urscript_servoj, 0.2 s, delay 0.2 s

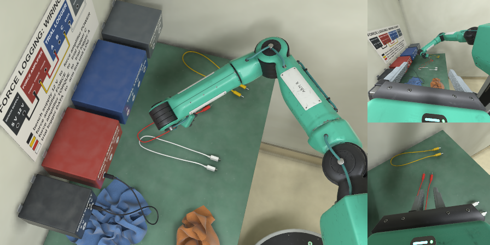R joints 53 75 -69 97 -117 113 154, 425 -618 950, -44 -45 -77, -71 71 -1, 25. L joints 60 25 -20 103 -64 84 -49, 526 72 1346, -21 -95 -24, -90 28 -33, 110. Torso joints 705. Camera 523 45 2266, -5 -42 -90, -99 12 0
servoj([0.9326, 1.3155, -1.1971, 1.6879, -2.0475, 1.9655, 2.6963]) # right
rq_move(198) # right
servoj([1.0483, 0.4340, -0.3545, 1.7944, -1.1103, 1.4681, -0.8550]) # left
rq_move(0) # left
set_torso([0.705])

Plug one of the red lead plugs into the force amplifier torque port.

servoj([0.8347, 1.2952, -1.1898, 1.4633, -1.9080, 1.8873, 2.8803]) # right
servoj([1.0481, 0.4353, -0.3525, 1.7945, -1.1081, 1.4692, -0.8550]) # left
